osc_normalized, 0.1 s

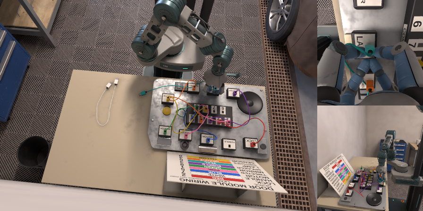R 300 231 73, 4 5 -100, 71 -70 -1, 12, tips 0 -22 155, 21 0 156, 0 9 151, -9 0 151. Base. Camera 830 6 1074, -38 -3 -93, -11 99 1

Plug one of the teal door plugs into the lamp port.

[0.000, 0.001, -0.009, 0.000, 0.000, 0.000, 1.00, 0.000, 0.000, 0.000, 0.000, 0.000, 0.000, 0.000, 0.000, 0.000, 0.000, 0.000, 0.000, 0.000, 0.000, 0.000]
